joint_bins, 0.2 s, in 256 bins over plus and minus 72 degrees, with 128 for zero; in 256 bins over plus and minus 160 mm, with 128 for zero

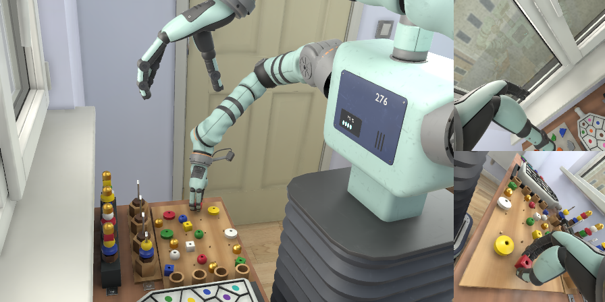R joints -7 72 -28 109 97 -37 -38, 296 -345 26, 0 0 -100, 59 81 0, 17, tips 13 24 104, 20 54 105, 6 54 105. L joints 124 57 -83 100 121 -98 100, 482 82 530, 0 0 -100, -100 0 0, 81, tips 13 10 103, 18 -89 104, 3 -90 105. Torso joints 312. Base. Camera 637 590 705, -36 -82 -45, -93 37 8

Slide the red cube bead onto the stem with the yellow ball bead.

129 133 129 133 129 126 132 5 128 128 128 128 128 128 128 128 128 128 128 128 128 128 128 128 255 128 128 128 128 128 128 128 128 128 128 128 128 128
